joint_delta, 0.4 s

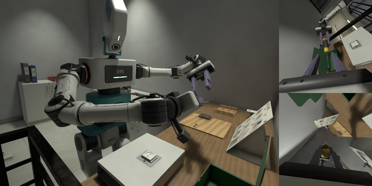R joints 70 28 -57 62 -39 65 70, 597 0 1148, 2 99 -11, -81 -5 -58, 32. L joints 89 56 -71 96 -63 52 -70, 573 116 1183, 39 -78 -48, -81 -5 -58, 50. Torso joints 389. Base. Camera 784 -521 1296, -66 72 -23, 73 68 4

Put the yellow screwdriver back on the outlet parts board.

R501500500502500499501490 L500508500520497496512500 B500500500
